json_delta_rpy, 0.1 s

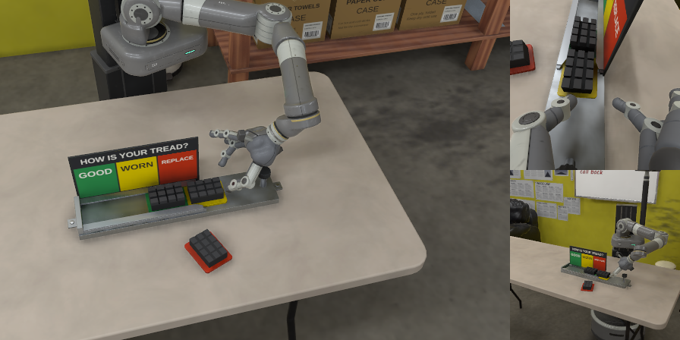R 586 -38 56, -30 -61 -74, -94 33 11, 63, tips 0 -44 176, 30 123 158, 0 42 177, -30 123 158. Base. Camera 1528 -683 1301, -54 42 -73, 57 82 5

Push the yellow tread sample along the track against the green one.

{"arm": {"position": {"x": -4.4, "y": -4.7, "z": 0.6}}}
